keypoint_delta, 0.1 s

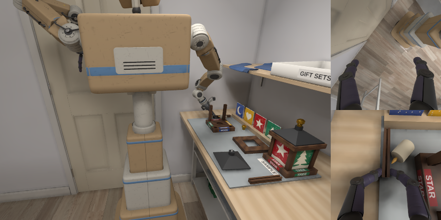R 378 519 1195, 61 79 6, 10 0 -99, 11, tips 0 -14 145, 0 14 146. L -485 134 1032, 0 100 -1, 78 -1 -62, 126, tips 0 75 146, 0 -74 147. Base. Camera 543, 0 36 93, 100 1 0

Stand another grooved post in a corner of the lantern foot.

R500483499502499492499500514t500525487i500467481 L500500500 B500500500
